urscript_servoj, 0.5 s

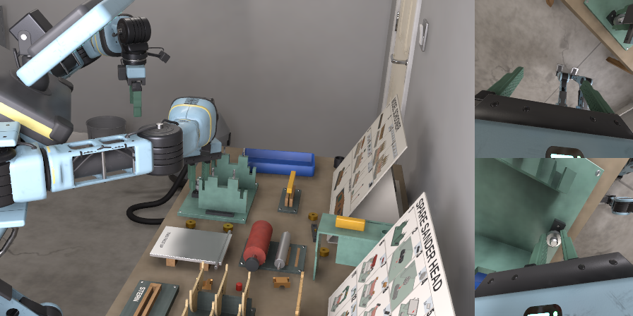R joints 124 -11 -93 59 92 -88 146, 536 115 39, 0 0 -100, -97 -24 0, 25. L joints 140 63 -76 125 -66 108 -113, 386 281 211, 0 0 -100, 0 -100 0, 110. Torso joints 319. Base. Camera 248 -1400 752, 23 90 -38, 97 -23 4
servoj([2.1595, -0.1849, -1.6145, 1.0315, 1.6030, -1.5404, 2.5425]) # right
rq_move(196) # right
servoj([2.4411, 1.0964, -1.3334, 2.1774, -1.1578, 1.8904, -1.9757]) # left
rq_move(0) # left
set_torso([0.319])
set_base([0.000, 0.000, 0.0000])

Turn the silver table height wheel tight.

servoj([2.1573, -0.1818, -1.6105, 1.0372, 1.5985, -1.5390, 2.6420]) # right
rq_move(255) # right
